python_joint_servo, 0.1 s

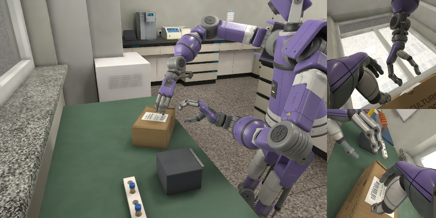R joints 113 22 -131 86 125 -17 -41, 523 -9 1027, 22 -3 -97, 23 97 2, 57, tips 15 10 124, 21 83 125, 4 82 125, -13 82 121. L joints 39 41 -84 114 -76 -72 109, 437 67 1038, 93 -14 -35, -35 5 -94, 52, tips 15 -13 124, 21 -80 125, 4 -80 125, -13 -81 121. Torso joints 536. Base. Camera 488 1000 1455, 4 -92 -39, -100 -4 -1
right.servo_j([1.981, 0.383, -2.295, 1.507, 2.180, -0.304, -0.711])
right.gripper.move(0.057)
right.move_thumb(0.015, 0.010, 0.124)
right.move_index(0.021, 0.083, 0.125)
right.move_middle(0.004, 0.082, 0.125)
right.move_ring(-0.013, 0.082, 0.121)
left.servo_j([0.673, 0.724, -1.459, 1.987, -1.335, -1.265, 1.895])
left.gripper.move(0.052)
left.move_thumb(0.015, -0.013, 0.124)
left.move_index(0.021, -0.080, 0.125)
left.move_middle(0.004, -0.080, 0.125)
left.move_ring(-0.013, -0.081, 0.121)
torso.move(0.536)
base.move(0.000, 0.000, 0.000)

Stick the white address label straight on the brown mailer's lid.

right.servo_j([2.018, 0.528, -2.282, 1.604, 2.149, -0.349, -0.752])
right.gripper.move(0.055)
right.move_thumb(0.015, 0.012, 0.124)
right.move_index(0.021, 0.082, 0.125)
left.servo_j([0.677, 0.807, -1.438, 2.095, -1.214, -1.224, 1.837])
left.gripper.move(0.055)
left.move_thumb(0.015, -0.012, 0.124)
left.move_index(0.021, -0.082, 0.125)
left.move_middle(0.004, -0.081, 0.125)
left.move_ring(-0.013, -0.082, 0.121)
